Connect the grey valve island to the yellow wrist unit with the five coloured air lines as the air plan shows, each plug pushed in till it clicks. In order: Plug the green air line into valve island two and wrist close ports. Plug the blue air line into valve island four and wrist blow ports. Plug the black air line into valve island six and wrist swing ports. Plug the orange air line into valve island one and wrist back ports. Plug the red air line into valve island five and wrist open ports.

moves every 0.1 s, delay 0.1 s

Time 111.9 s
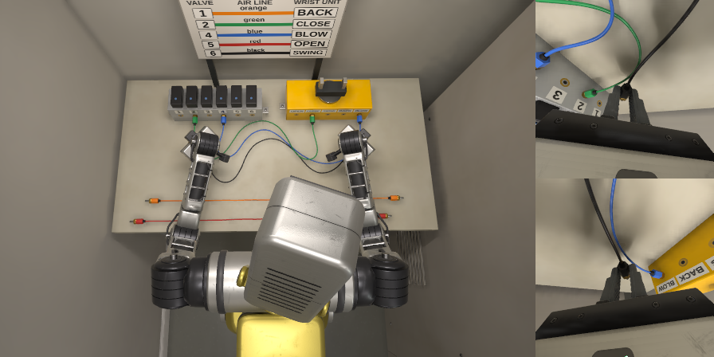C576 R576783354535587533431500572017e574765272 L438783354464587534432500427017e437765272

R475497508500481500500 L546497510500520500500
R475497508500481500500 L546497510500519500500
R475497508500481500500 L546497509500519499500
R476497508500481501500 L547498508500519499500e509496510
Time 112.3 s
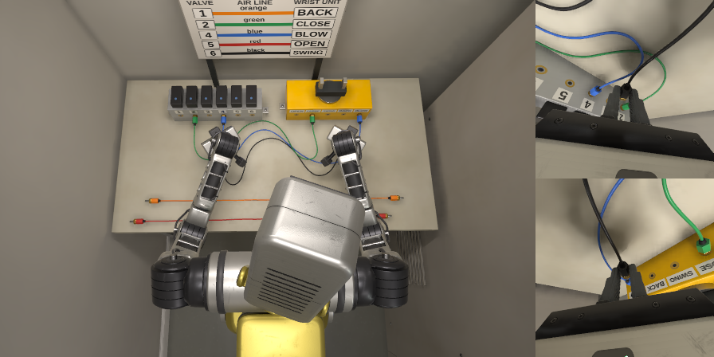C576 R564782359524587543412501547017e574764273 L460782358476587544412500452017e444764275

R475498508500481501500 L546497509500519500500
R476499509500481500500e505496506 L546498509500520500500
R477501509500481500500 L543501510500520499500
R480503510500481500500 L537504510500519499500
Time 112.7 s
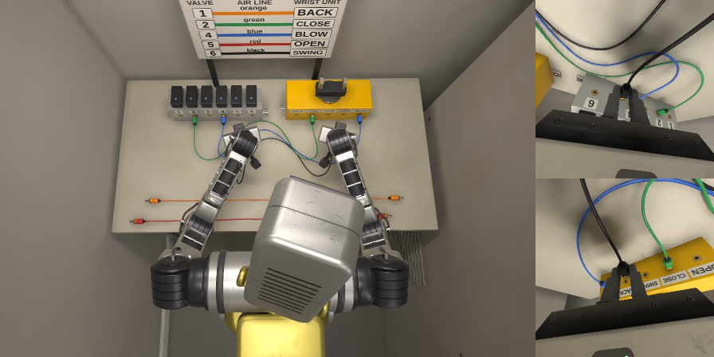C576 R555782362512587547403501524017e575763275 L478782361488587548403500476017e447762279

R485509511500484501500 L524509511500516500500
R492513511500487501500 L512513512500512500500
R497512511501492500500 L504512512500508499500
R500508510501496500500 L500509510500505499500
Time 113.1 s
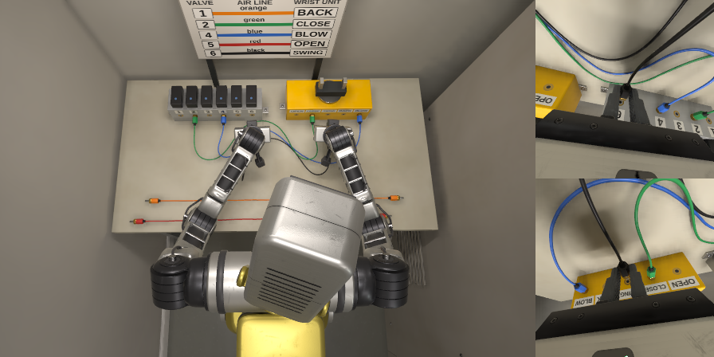C576 R550786366501588548400500502017e576762277 L487786366498587549400500497017e449761282

R500505507 L499505507
R500502505 L499502505
R500501502
L500500501
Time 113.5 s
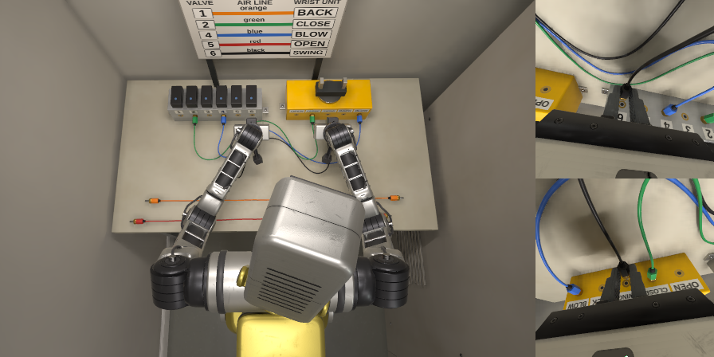C576 R550788369500587549400500500017e576761279 L487788369501587549400501500017e448760284

hold
hold
R503500504499499500500 L498501504
R505500508 L497501507
R505500510500499500500 L497501509
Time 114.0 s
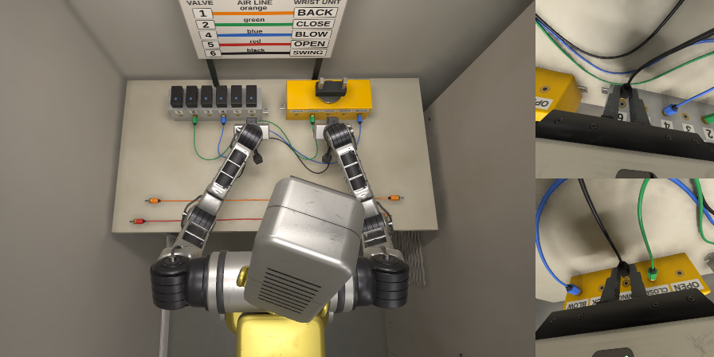C576 R550788370500587549400500500017e577761279 L486788370500587549400501500017e449760284

R502500509500499500500 L498500509
R501500509 L499499509
R500500508 L500500508
R500500508 L500500508
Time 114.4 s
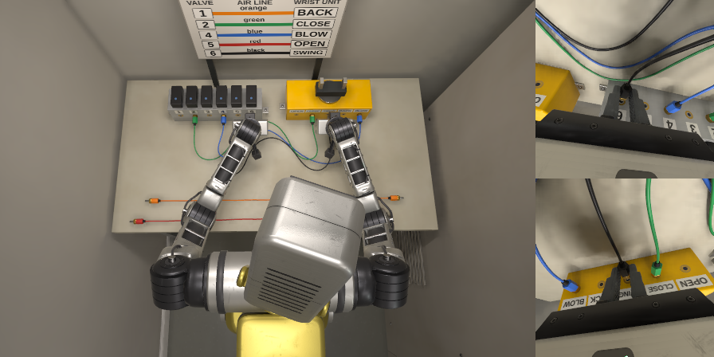C576 R552788374499588548400500499017e576759283 L486788374500587549400501500017e449758287

R500499509 L500499509
R500500510 L500501511
R500500512 L500501512
R500500512 L500501512
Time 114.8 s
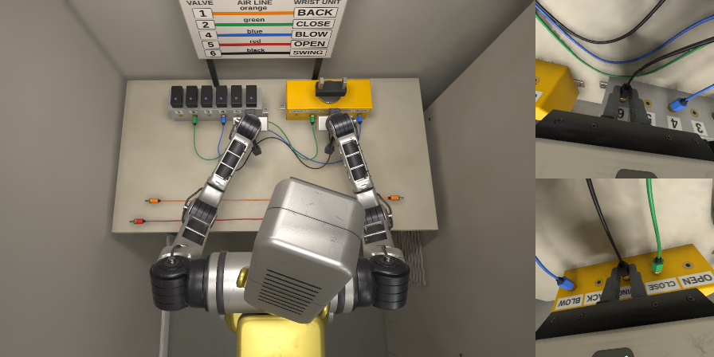C576 R552788377499588548400500498017e575757285 L486788377500587549400501500017e450756289

R500500514 L500501514
R500500513 L500501513502500500500
R500500509 L500501510
R500500505 L500501506
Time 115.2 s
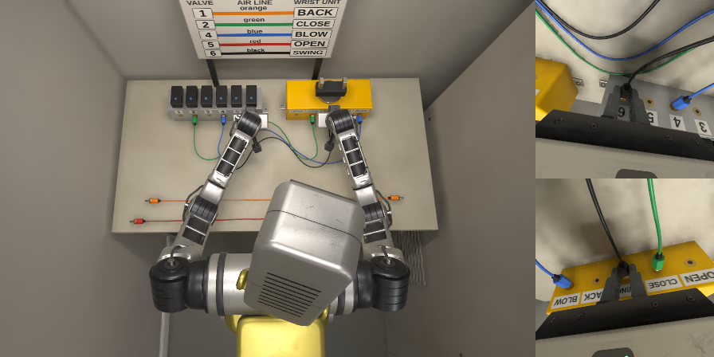C576 R552788379499589546400500499017e574756287 L486788378500588548400500500017e451755291

R500500502 L500501503
R500500499 L500501500
R500500497 L500500498
L500500497
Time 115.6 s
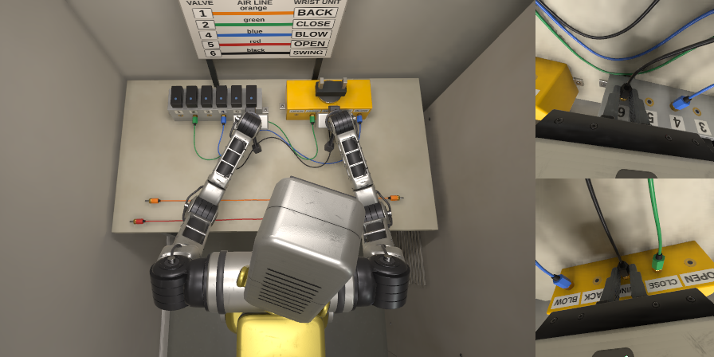C576 R552788379499588548400500498017e575757286 L486788378500587549400500500017e451756290

R500499497
hold
hold
R500499497500500500517 L500500497499500500517
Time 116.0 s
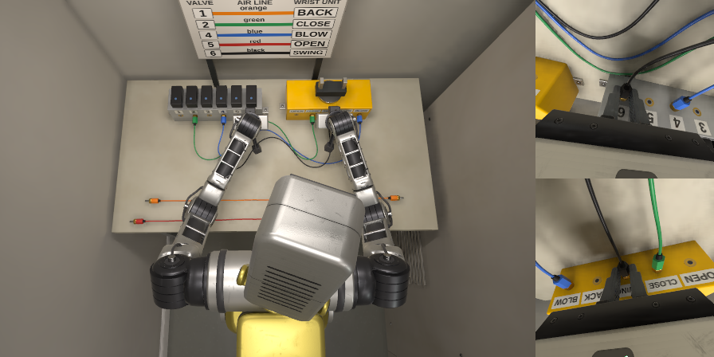C576 R552788379499587548400500498017e575757286 L486788378500587550400501500017e450756289

hold
hold
hold
R500498498499502500500 L499497499500499500500
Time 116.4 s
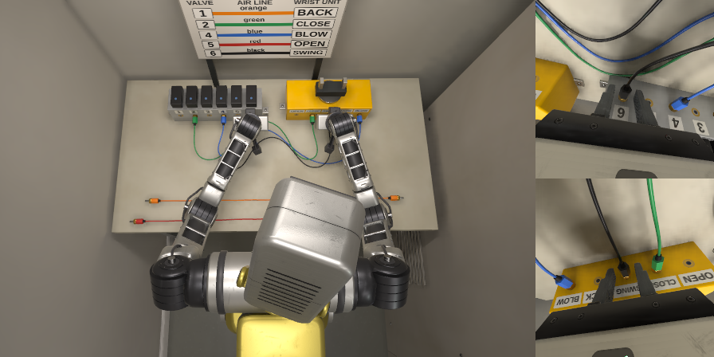C576 R552788378499587548400500498034e575757285 L486788377500587549400501500034e450756289

R501491495500504500500 L499491496500496500500
R502483491500508500500 L497483491500492500500
R506478485500513500500 L493476484500487500500
R511479479500516500500 L485478478500483500500
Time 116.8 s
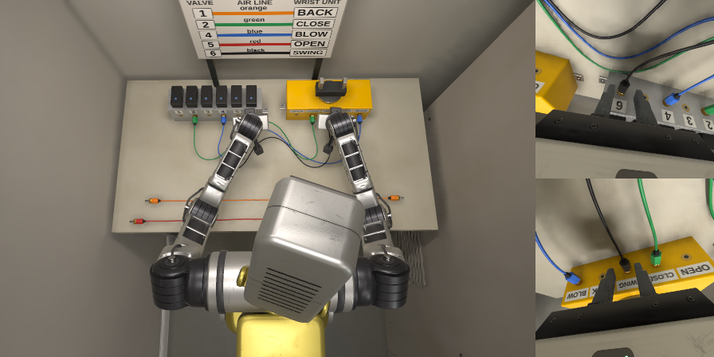C576 R552783375503588548400500507034e575758285 L485783374496587549400501492034e451756289

R516487475499518500500 L475488474499482500500
R521495473499519500500 L467497472499481500500
R523501472499519500500 L463502471499481500500
R525504472500519500500 L462504470499481500500
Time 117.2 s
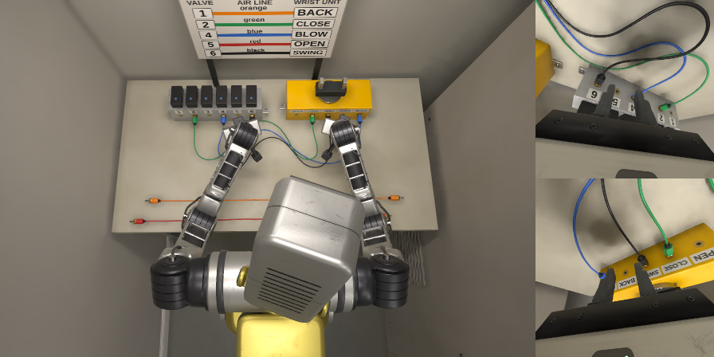C576 R560778364515588545406499533034e575761280 L474778363484587546406501466034e449760283

R525506472500519500500 L461505469499480500500e484510478
R525505471499519500500 L460505469499480500500e484509477
R525505471499519500500 L460505469499481500500
R525505471499519500500 L461505469499481500500
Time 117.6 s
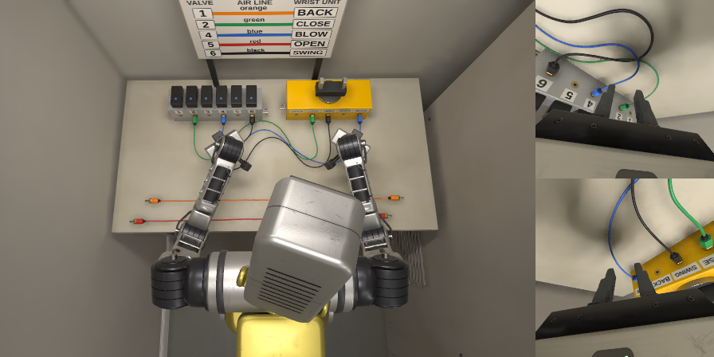C576 R570780352527588539419499558034e576764271 L457780350473588539420501441034e443765274

R524505471499519500500 L462505469500481500500
R524505471500519500500 L462505469500481500500
R524505471500519500500 L462505469499481500500
R524505471499519500500e503503483 L463505469499481500500
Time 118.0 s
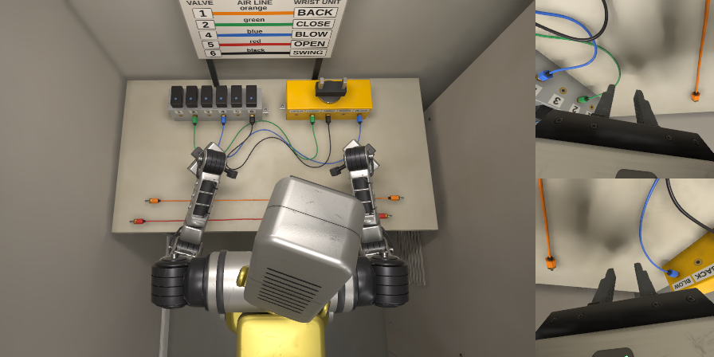C576 R581782339536588530438499579034e577767262 L440782337463588530439502421034e439768263

R523505471499519500500e503503484 L462505469499481500500
R523505470499519500500e502503483 L462504469499481500500
R523505470499519500500 L463504469499481500500
R523505471500519500500 L464505469499481500500
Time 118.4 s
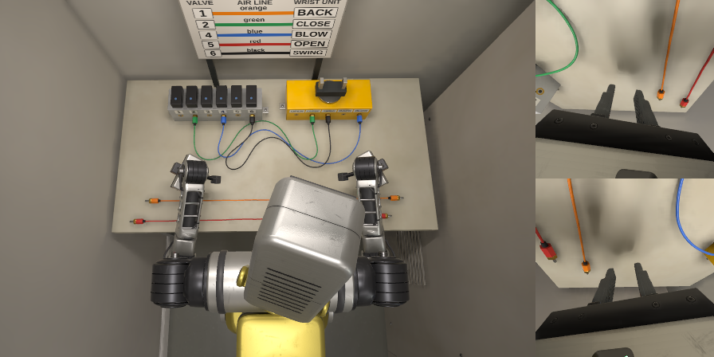C576 R592784325543589516466500594034e578769253 L422784323457589516467501406034e435769251

R523508470500519500500 L465508469499481500500
R521509472499518500500 L470509472499482500500e495499482
R517510476499515500500 L476510478500485500500
R513509482500511500500 L482510484500489500500
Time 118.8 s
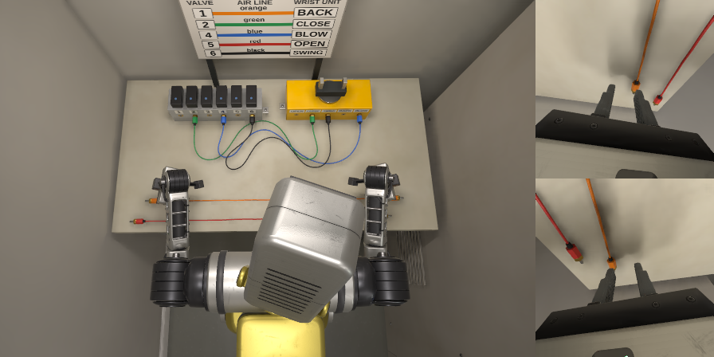C576 R600787314545589505489500599034e577769247 L410787312455589505490501401034e433769245

R509507488500507500500 L489508489499493500500
R506505493500505500500 L493505494499495501500
R503504495 L496503497500497501500
R501502497499502500500 L498502498
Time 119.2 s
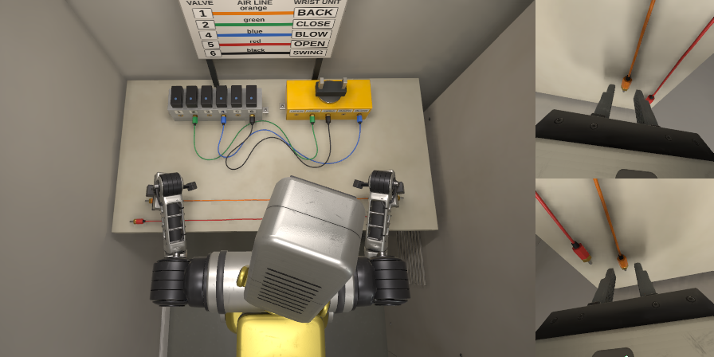C576 R603790309545589501499500600034e576769243 L406790308454589500500500400034e433769241

hold
R500500500500500500500
hold
hold
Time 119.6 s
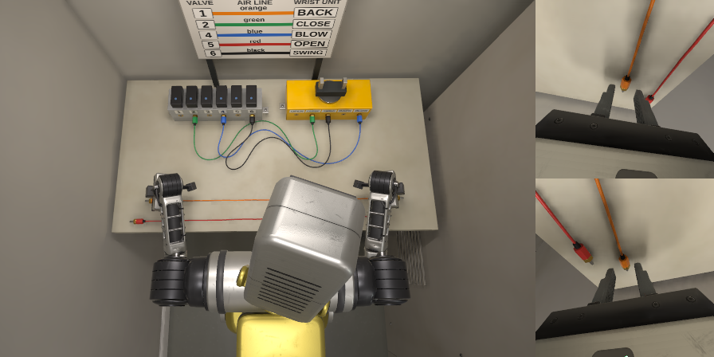C576 R603790309545589500500500600034e575769242 L405790307454589500500500400034e433769241

R502504500 L498504500
R504509500 L496509499
R507514500 L494513499
R508515500 L492515499
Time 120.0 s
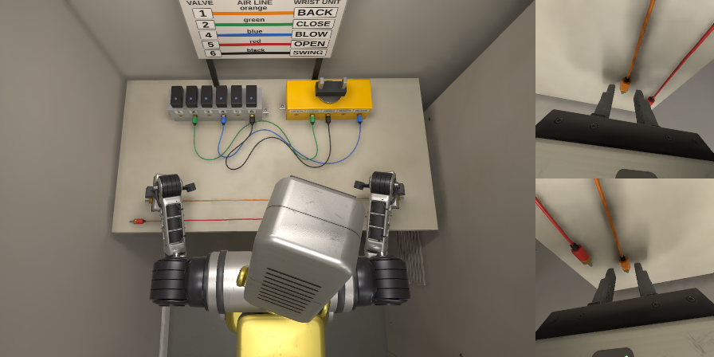C576 R605793309546589500500500600034e575769241 L404793307454589500500500400034e433769240

R507514500 L493514500
R505511500 L495511500
R503506500 L497506500
hold
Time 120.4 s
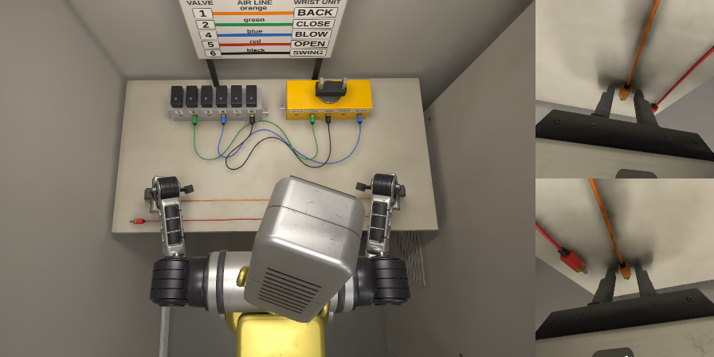C576 R607798309545589500500500600034e575769240 L402798307454589500500500400034e433769238

hold
R500499500500500500466 L500500500500500500466
hold
hold
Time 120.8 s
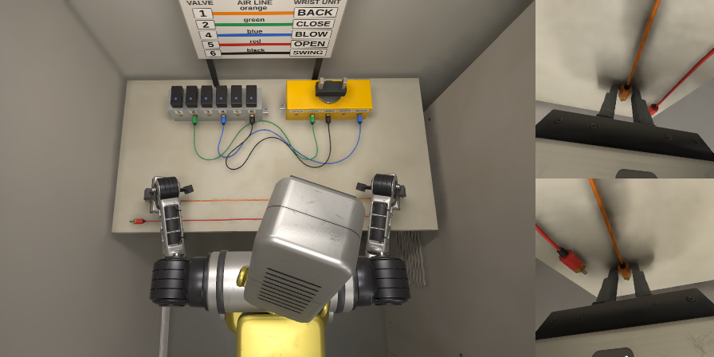C576 R607798309545589500500500600017e575769240 L401798307454589500500500400017e433769238

hold
R500499501 L500499500
R498495503500497500500 L501494502500503500500
R496489505500494500500 L502488505500506500500
R493480509500489500500e511498505 L504481510500511500500
